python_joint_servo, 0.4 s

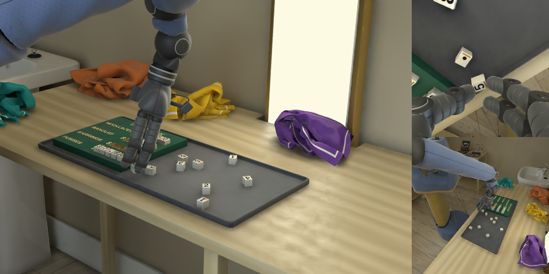R joints -31 120 16 126 -58 31 -62, 493 -420 52, -25 25 -93, -90 -42 13, 12, tips 0 -19 176, 15 17 178, -15 15 177. Torso joints 577. Base. Camera -769 -947 629, 90 26 -36, 29 -96 2
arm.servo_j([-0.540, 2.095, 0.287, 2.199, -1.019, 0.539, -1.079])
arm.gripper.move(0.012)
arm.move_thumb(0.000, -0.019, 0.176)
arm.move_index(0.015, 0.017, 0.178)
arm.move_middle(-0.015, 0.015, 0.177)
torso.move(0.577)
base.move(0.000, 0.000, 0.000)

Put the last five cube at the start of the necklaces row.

arm.servo_j([-0.588, 2.082, 0.386, 2.124, -0.943, 0.537, -0.659])
arm.gripper.move(0.000)
arm.move_thumb(0.000, -0.016, 0.176)
arm.move_index(0.015, 0.014, 0.177)
arm.move_middle(-0.015, 0.016, 0.177)
